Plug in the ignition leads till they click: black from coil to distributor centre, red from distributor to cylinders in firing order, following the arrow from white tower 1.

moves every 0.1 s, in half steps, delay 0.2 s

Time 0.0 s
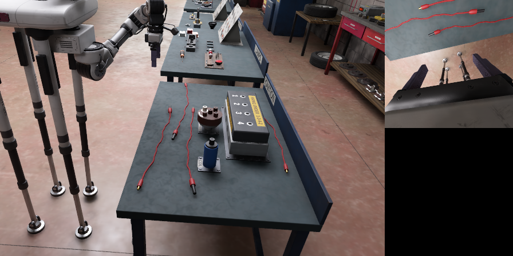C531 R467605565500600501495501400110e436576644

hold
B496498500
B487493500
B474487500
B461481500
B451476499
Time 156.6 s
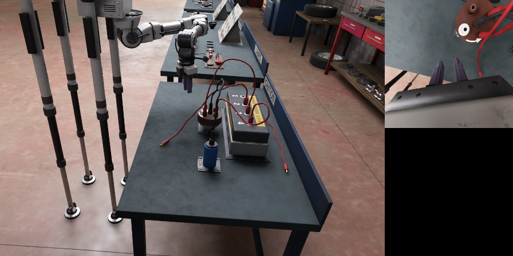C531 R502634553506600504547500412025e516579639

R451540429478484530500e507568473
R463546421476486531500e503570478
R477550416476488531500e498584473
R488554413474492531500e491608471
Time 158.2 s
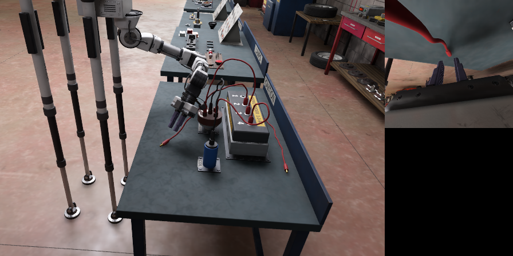C531 R489659512457582463565500424025e514621623

R483522486508494492500
R476534482509492488500
R476540482509494490500
R479540483508496494500e503498472
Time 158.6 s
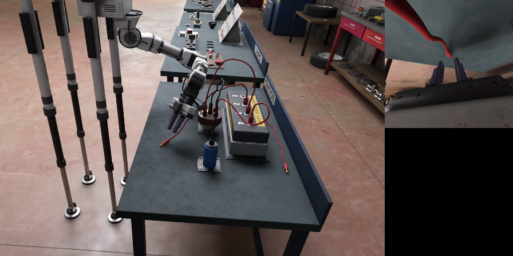C531 R487661510460584464566500425025e515621620

R485538484
R488534489500498498500
R490530491
R495518495
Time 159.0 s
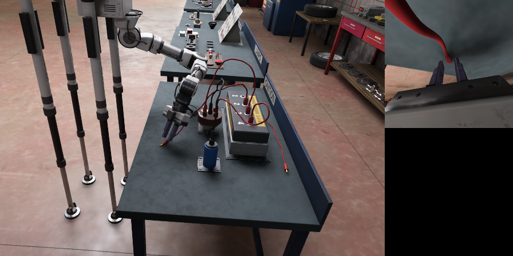C531 R483669507465588468569500427025e515621615

R499508498
hold
R500500500500500500475
hold
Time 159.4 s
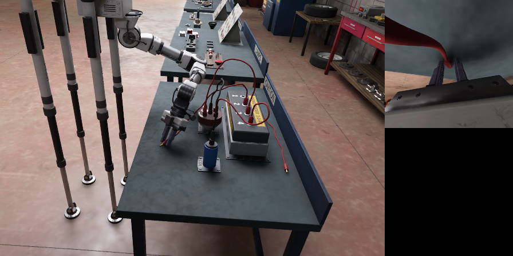C531 R481674505466588467569500428025e514623614

hold
hold
hold
hold
hold
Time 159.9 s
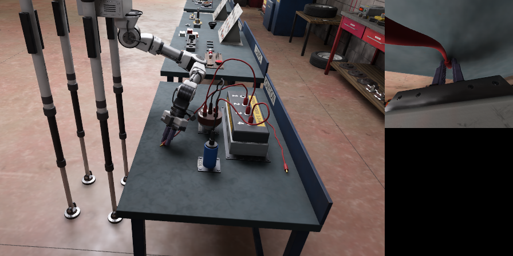C531 R481674505466588467569500428014e514623614

hold
R500476502
R501452506502502499500
R504434526508510492500e519446498
R507430547514518485500e523428499
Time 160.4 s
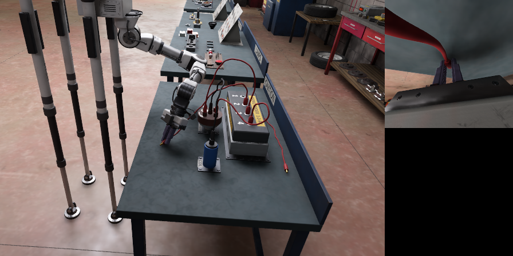C531 R481671505466588467569500428013e514623614

R510432562517522479500e521422505
R510440568520524478500e517426506
R514446571518528476500e512428509
R519450568516528475500e509432514
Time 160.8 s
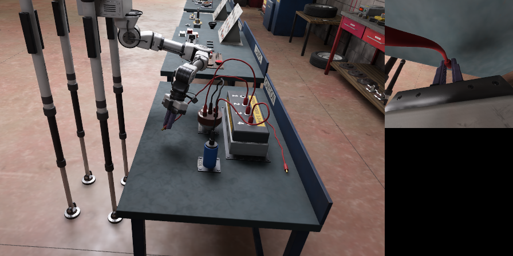C531 R483657515473594480560500420013e518610614

R524454563516528475500e506436516
R528460556514530475500e503438511
R533466551512532476500
R536470548510532476500
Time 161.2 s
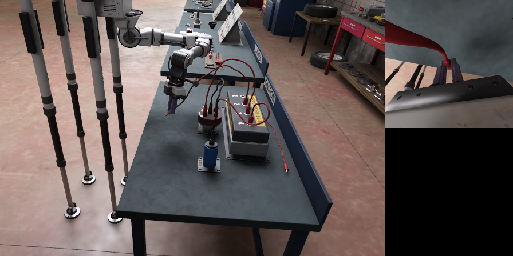C531 R487647529488599495543501410013e520596617

R539472544508532475500
R542474541506532477500
R542476539506534477500
R544478537504534476500
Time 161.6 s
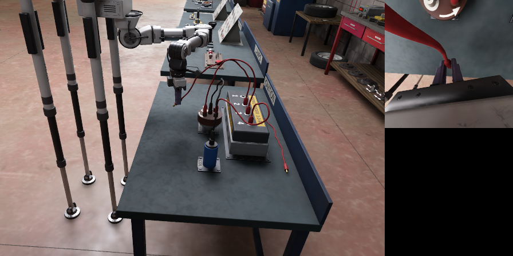C531 R494640539506600502520501402013e520586622

R545482534501534478500e487466544
R546482532499532477500e485470552
R548484530499532477500
R549484528497534479500
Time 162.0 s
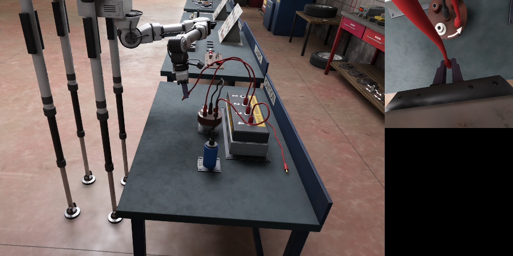C531 R504636546522597501496502400013e518579630

R547486526497534479500
R545486525495534478500
R546486523493534478500
R544488521491534479500e463508577
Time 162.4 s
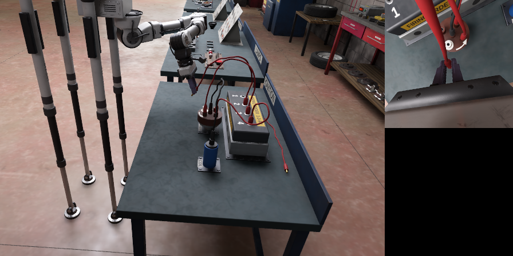C531 R513633552537593492473502404014e514576643

R543490519491534479500e459510575
R542494514491534479500e458516572
R541498510489534479500e456530570
R537502501486532480500e459534558
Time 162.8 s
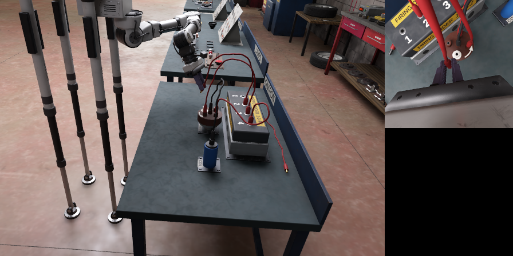C531 R522631556546585476450503413014e507578658

R532514485484530480500
R532526471484528480500
R535530459487522485500
R536530453492514492500
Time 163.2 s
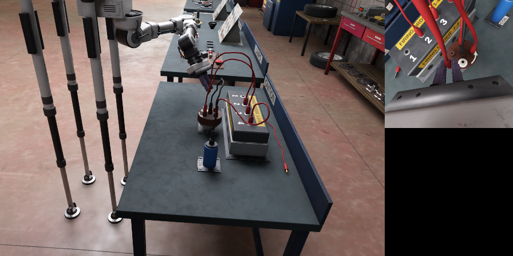C531 R530632555550575457432504427014e499585670

R530526460497506497500
R523522475
R511514488
hold
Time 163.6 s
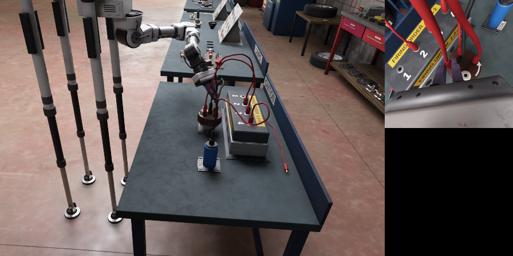C531 R537638547550570449426504433014e501594667

hold
hold
hold
R500508502498500500500
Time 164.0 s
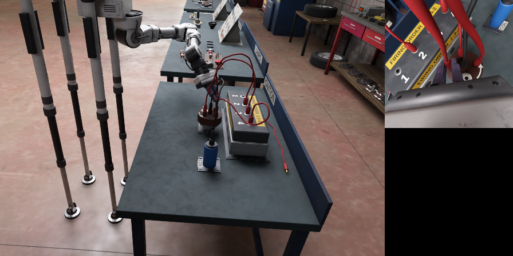C531 R537639546550570449426504433014e502595666

R500516502496502501500
R500520502
R500516502
R500514500
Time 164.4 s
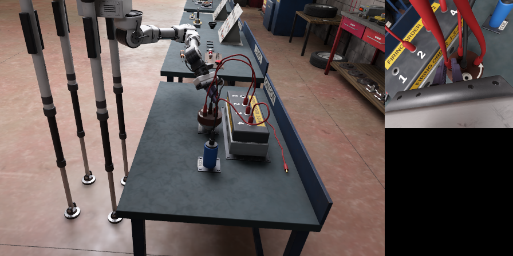C531 R537641546550569447425503433014e501597666

R500512500e500502502
R500508500
hold
hold
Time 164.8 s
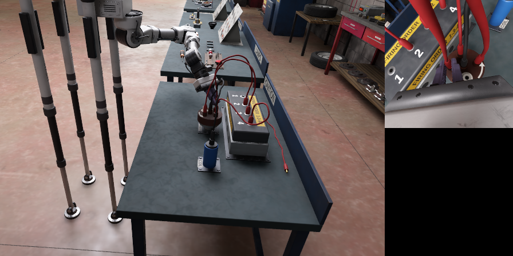C531 R537644546550569447425503434014e501599667

R500516500501498502500
R500526500503498505500
R500534500505500505500
R500536500506500508500
R502544499506500508500
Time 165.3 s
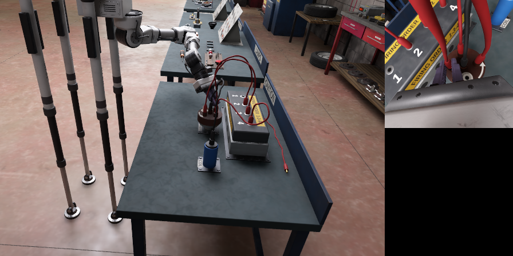C531 R537645546550569447426502433014e501600667

R502550499508500510500
R502546499
R502544499508500508500
R500534500507500506500
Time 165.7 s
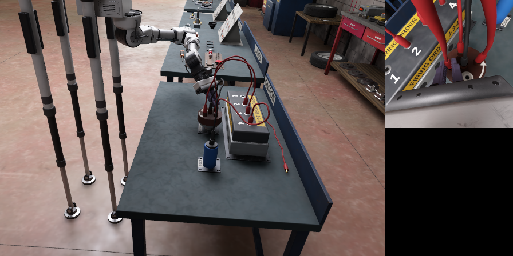C531 R537646546549569447425502433014e501601666

R500520500505500505500e505494495
R500508500503500503500e503494497
R500498500502500500500e502492499
R500496500e502492499
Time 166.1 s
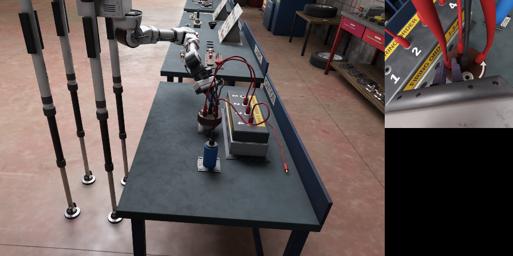C531 R537646546549569447425502434014e501601667

Re502494499
R500496500500498500500
hold
hold
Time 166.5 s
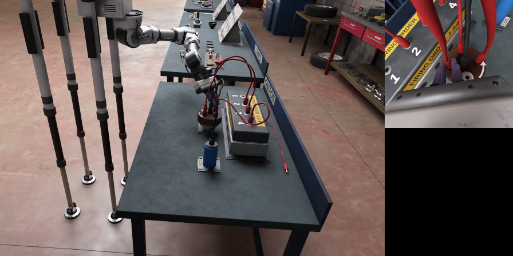C531 R537646546549569447425502434014e501601667

R500496500500500498510
R500496500500500498507
hold
hold
R497498503
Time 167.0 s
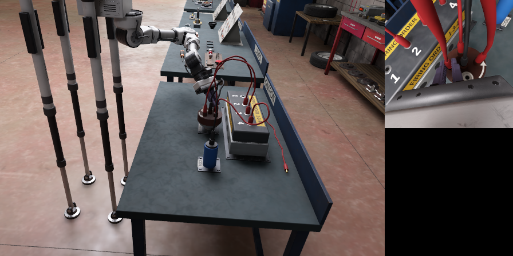C531 R537646546550569447426502433018e501601667

R488486514
R477472527501500502509e483470529
R467462552505504505500e466440545
R464464574512506511500e453424559
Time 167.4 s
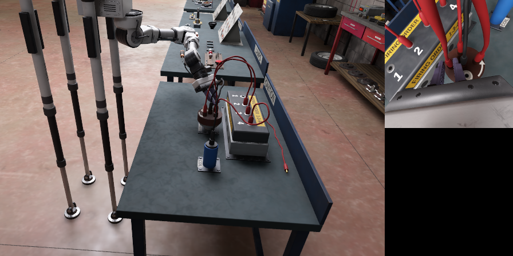C531 R536644548550569447426503433021e500600668

R473482586521510517500
R487504589526514521500
R495516589529514524500
R497518590531514524500e464432520
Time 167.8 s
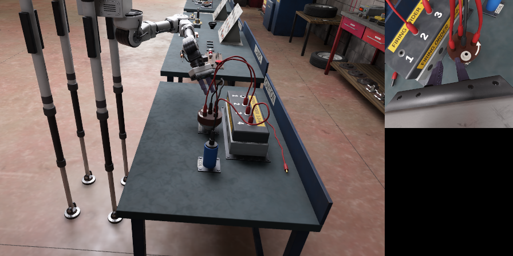C531 R530638563541578453422503437030e491586678

R501516589532516522500e473442510
R510516585532516522500e485456503
R522516577532516520500e502470492
R536516571532516520500e520476478
